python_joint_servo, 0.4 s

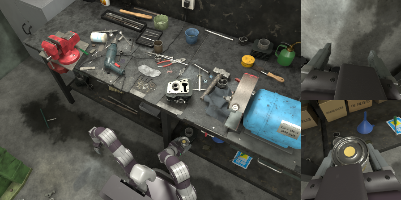R joints -58 10 5 129 93 -56 -43, 405 19 216, 86 -18 -47, -20 -98 1, 77. L joints 80 25 5 110 0 40 22, 128 561 74, 0 0 -100, 98 21 0, 94. Torso joints 20. Camera -277 -301 1763, 45 37 -81, 54 -84 -8
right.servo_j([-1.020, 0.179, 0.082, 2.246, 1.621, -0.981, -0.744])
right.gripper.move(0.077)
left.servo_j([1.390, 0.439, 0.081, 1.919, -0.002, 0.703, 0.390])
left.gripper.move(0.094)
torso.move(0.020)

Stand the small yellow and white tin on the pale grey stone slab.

right.servo_j([-1.292, 0.155, 0.013, 2.176, 1.805, -1.087, -0.918])
right.gripper.move(0.067)
left.servo_j([1.391, 0.439, 0.081, 1.919, -0.001, 0.702, 0.389])
